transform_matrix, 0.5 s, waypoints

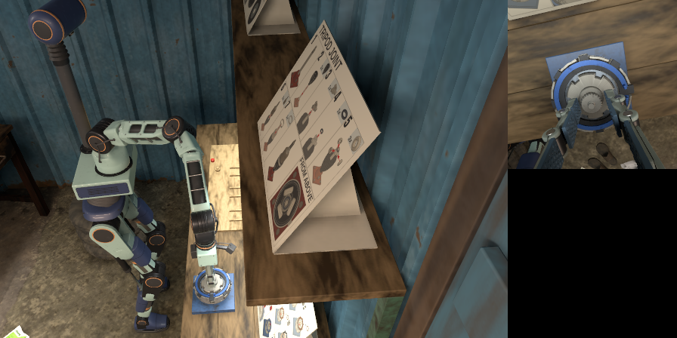R 381 -508 915, 0 0 -100, -2 -100 0, 39. Base. Camera 434 -1378 2135, 9 75 -65, 99 -14 -2
matrix: 1.000 -0.020 -0.002 0.381 -0.020 -1.000 -0.002 -0.508 -0.002 0.002 -1.000 0.915; gripper: 0.039
base: 0.000 0.000 0.000

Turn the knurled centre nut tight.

matrix: 0.528 0.849 0.001 0.381 0.849 -0.528 -0.003 -0.508 -0.002 0.002 -1.000 0.915
